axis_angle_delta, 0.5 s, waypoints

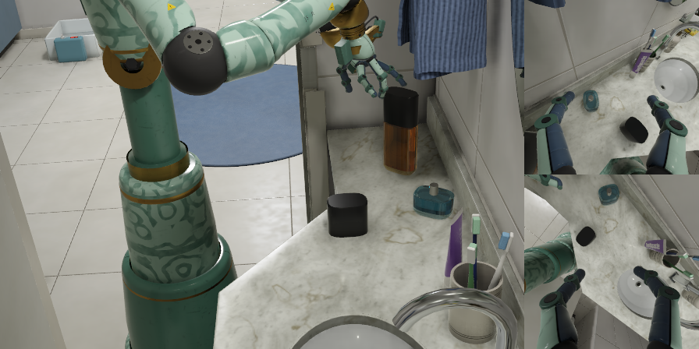R 388 -199 321, 18 9 -98, 74 -67 8, 50, tips 0 -33 97, 0 28 97. L 443 -44 251, 53 -64 -55, -71 -70 13, 74, tips 0 43 97, 0 -42 97. Camera 279 -1229 795, -5 86 -51, 100 1 -9

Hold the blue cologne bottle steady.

right position: -1.7 5.1 -0.8; rotation: 0.25 -0.31 -0.92 29.5; gripper: 6.6; thumb: 0.0 -0.6 -0.2; index: 0.0 1.1 -0.1
left position: 2.3 -0.6 -0.5; rotation: -0.42 -0.89 -0.15 20.2; gripper: 7.4; index: 0.0 0.0 0.1
